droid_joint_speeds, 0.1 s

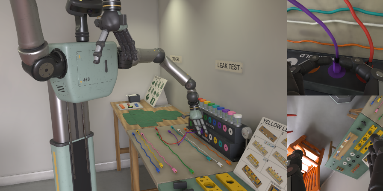R joints 160 21 -131 100 -77 61 61, 457 -164 586, 0 0 -100, 0 100 0, 126, tips 0 -75 145, 23 74 147, 0 74 147, -23 74 147. L joints 77 100 -121 86 -37 9 41, 280 672 50, 18 -5 -98, -78 61 -17, 12, tips 0 16 128, 23 -96 135, 0 -13 130, -23 -95 136. Torso joints 839. Base. Camera 1112 -753 628, -66 73 -20, 75 66 -4

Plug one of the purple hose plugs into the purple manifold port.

[0.00, 0.01, 0.00, 0.01, 0.00, 0.00, 0.00, 0.00, 0.000, 0.000, 0.000, 0.000, 0.000, 0.000, 0.000, 0.000, 0.000, 0.000, 0.000, 0.000, 0.02, 0.36, 0.62, 0.33, -0.67, -0.10, -0.21, 0.82, 0.000, 0.000, 0.000, 0.000, -0.005, -0.014, 0.000, 0.020, 0.004, 0.000, 0.000, 0.000, 0.000, 0.000, 0.000, 0.00]
